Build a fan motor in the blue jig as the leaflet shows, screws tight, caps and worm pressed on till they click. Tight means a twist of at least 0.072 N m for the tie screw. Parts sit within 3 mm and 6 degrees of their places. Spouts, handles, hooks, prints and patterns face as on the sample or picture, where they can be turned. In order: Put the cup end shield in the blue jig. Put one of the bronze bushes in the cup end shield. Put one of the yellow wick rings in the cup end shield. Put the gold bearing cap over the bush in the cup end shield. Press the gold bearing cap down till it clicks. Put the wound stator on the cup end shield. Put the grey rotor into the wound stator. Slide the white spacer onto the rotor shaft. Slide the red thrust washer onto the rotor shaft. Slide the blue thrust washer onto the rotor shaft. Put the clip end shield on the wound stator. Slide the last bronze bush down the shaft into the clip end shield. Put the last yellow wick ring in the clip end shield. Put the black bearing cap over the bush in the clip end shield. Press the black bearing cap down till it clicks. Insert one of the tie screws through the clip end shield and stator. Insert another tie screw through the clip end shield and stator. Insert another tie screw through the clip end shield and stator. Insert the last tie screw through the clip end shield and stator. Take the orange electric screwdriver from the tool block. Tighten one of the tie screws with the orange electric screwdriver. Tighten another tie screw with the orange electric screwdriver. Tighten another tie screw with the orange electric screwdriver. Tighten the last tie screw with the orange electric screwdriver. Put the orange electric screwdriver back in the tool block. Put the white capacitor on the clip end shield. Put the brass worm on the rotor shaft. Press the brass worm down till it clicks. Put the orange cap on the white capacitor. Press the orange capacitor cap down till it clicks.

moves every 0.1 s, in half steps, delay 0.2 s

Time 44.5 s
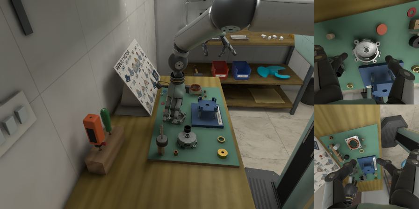C536 R569595490495598483597500474048t500466645i523600632m500532646r477600632e626504550 L517636427500600499536501593094t500557645i523399631m500445647r477398629e545523371

Ri500504496r500504496 L502498496
hold
hold
Ri500504496r500504496
Ri500504496r500504496
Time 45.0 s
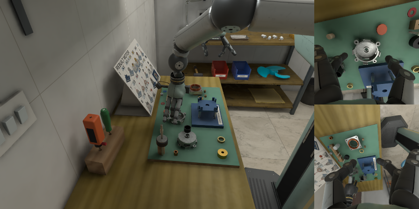C536 R569595491495598483597500474048t500466645i523600632m500532646r477600632e626504550 L517636427500600499536501593094t500557645i523399631m500445647r477398629e545523371

hold
R502498496 L502498496
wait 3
L502506496
L504514495502500499500
L504522495
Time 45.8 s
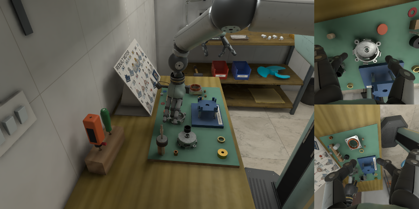C536 R569595490495598483597500474048t500466645i523600632m500532646r477600632e626504550 L517636427500600499536501593094t500557645i523399631m500445647r477398629e545523371

L502524496
L502518499
L502510499
hold
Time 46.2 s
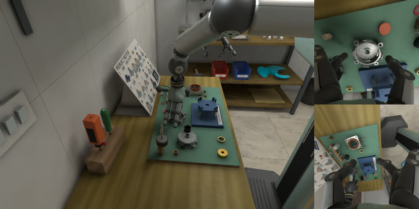C536 R569595490495598483597500474048t500466645i523600632m500532646r477600632e626504550 L518642426501600500536500593094t500557645i523399631m500445647r477398629e544527371

L502500496
hold
hold
hold
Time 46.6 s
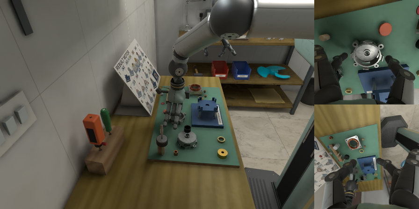C536 R569595490495598483597500474048t500466645i523600632m500532646r477600632e626504550 L518643426500600500536500593094t500557645i523399631m500445647r477398629e544527371

Lt500497500i500498498m500503500
Lt500495500m500504500
Lm500504500
Lm500504500
Lt500498500m500504500
Lt500498500m500504500
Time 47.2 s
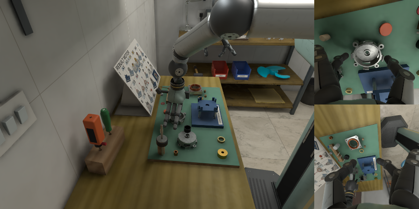C536 R569595490495598483597500474048t500466645i523600632m500532646r477600632e626504550 L518643426500600500536500593085t500553645i523400632m500450647r477398629e544527371

Lt500497500m500504500
Lt500497500m500505500
Lt500496500m500505500
Lt500496500m500500499
Lt500497500i500498498m500506500r500501501
Lt500492500i500501501m500514499r500505504
Lt500489500i500504504m500521498r500506505
Lt500488500i500506505m500519498r500506505
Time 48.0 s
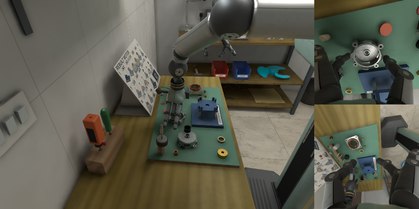C536 R569595490495598483597500474048t500466645i523600632m500532646r477600632e626504550 L518643426500600500536500593077t500550645i523401632m500455647r477399630e544527371

Lt500485500i500507505m500520498r500506505
Li500506505r500506505
Lt500485499i500505504r500507505
Li500506504r500507504
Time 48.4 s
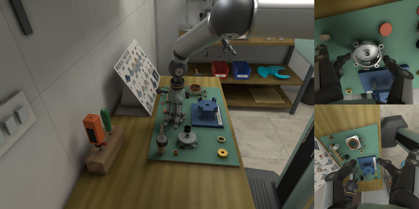C536 R569595490495598483597500474048t500466645i523600632m500532646r477600632e626504550 L518643426500600500536500593075t500549645i523408638m500456647r477406636e544527371

Lt500486499i500503502r500506504
L502492499i500501500m500521497r500507504
L502482499r500507504
L503462498500498500500r500504502
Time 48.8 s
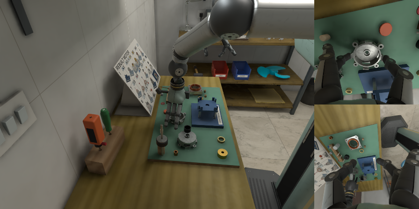C536 R569595490495598483597500474048t500466645i523600632m500532646r477600632e626504550 L518642426501600500536500593075t500549645i523415642m500455647r477413641e544527371

L509438499500494500500r500503502
L524416503501490502500r500503501
L547406504500484500500
L573416507499480498500
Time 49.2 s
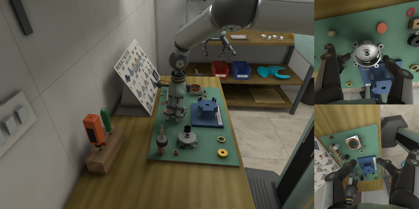C536 R568595490495598483597500474048t500466645i523600632m500532646r477600632e626504550 L520630427500600500532500595075t500549645i523416643m500456647r477419644e545519368

L599442511500480497500r500502501
L607470513502482499500
R500498497 L601496512500484500500e501500512
L583514510499488498500e499510520
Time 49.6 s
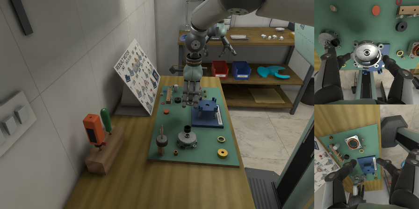C536 R569595490495598483597500474048t500466645i523600632m500532646r477600632e626504550 L539616430500600501518499598075t500548645i523416643m500455647r477422645e546512363

L562522508500492497500e498518518
L538524502
L516520498
L506512498
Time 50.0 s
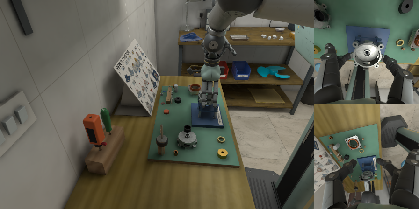C536 R569595490495598483597500474048t500466645i523600632m500532646r477600632e626504550 L553621432500600501512499599075t500549645i523416643m500456647r477422645e545514367

hold
L500500497
hold
hold
hold
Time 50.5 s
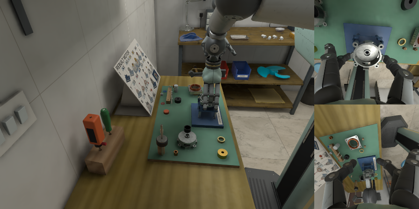C536 R569595490495598483597500474048t500466645i523600632m500532646r477600632e626504550 L553623432501600501512499599075t500549645i523416643m500456647r477422645e545516367

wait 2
L502504499498498501500
L502510499497498502500
L502512499
L502510499
L502508496
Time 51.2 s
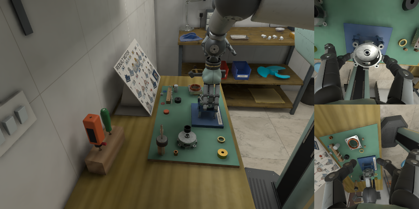C536 R569595490495598483597500474048t500466645i523600632m500532646r477600632e626504550 L553624432500600499511501599075t500549645i523416643m500456647r477422645e545517369

L502506496
hold
hold
hold
